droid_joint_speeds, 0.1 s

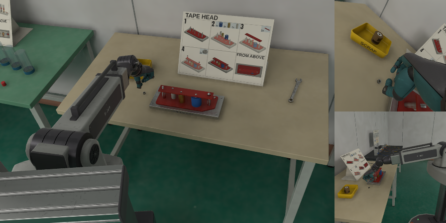R joints 13 78 56 -9 -43 15, 667 -146 61, -1 0 -100, 92 -39 -1, 6, tips 17 30 104, 18 66 106, 6 36 86, -8 31 78, -18 32 70. Torso joints 693. Base. Camera -508 -346 1058, 70 6 -71, -1 -100 -10

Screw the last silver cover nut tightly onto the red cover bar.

[0.01, -0.26, 0.039, -0.02, 0.26, 0.02, 0.94, 0.000, 0.000, 0.000, 0.000, 0.000, 0.000, 0.000, 0.000, 0.000, 0.000, 0.000, 0.000, 0.000, 0.000, 0.000, 0.000, 0.000, 0.000, 0.00]
